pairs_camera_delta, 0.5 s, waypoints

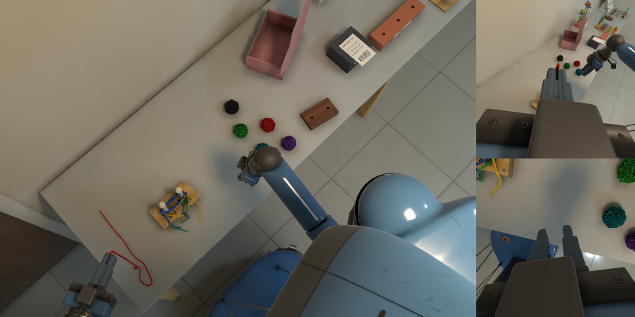R 21 45 1452, -26 19 95, 38 -89 27, 22. L -289 229 1046, 28 -79 54, 96 27 -9, 2. Base. Camera 2366, 0 -30 -95

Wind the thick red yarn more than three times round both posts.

R: position x=+0 y=+0 z=+0 | L: position x=+37 y=-51 z=-145 rotation rx=+8.5 ry=+7.2 rz=+10.8 grip=-2 | base forward=+0 left=+0 turn_left=+0.0
